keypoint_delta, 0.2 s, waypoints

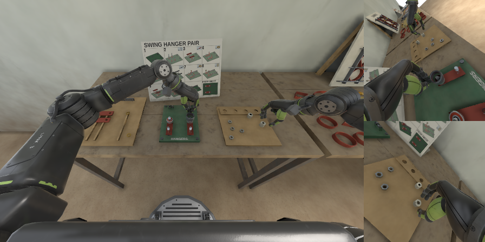R 389 420 357, 1 100 0, -25 0 97, 32, tips 15 24 124, 24 70 125, 7 71 125, -10 40 66, -21 39 60. L 35 407 410, 3 100 -2, -100 3 -7, 0, tips 15 -42 124, 23 -54 125, 7 -54 125, -10 -43 56, -22 -42 51. Base. Head 0 50. Camera 464, 0 77 64, 100 0 0

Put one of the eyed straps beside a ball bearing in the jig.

R501500500500500496498500504t500500500i500500500m500500501r500500500l500500500 L500503500499500500499500500t506459474i496521489m497518488r500500500l500500500 B500500500
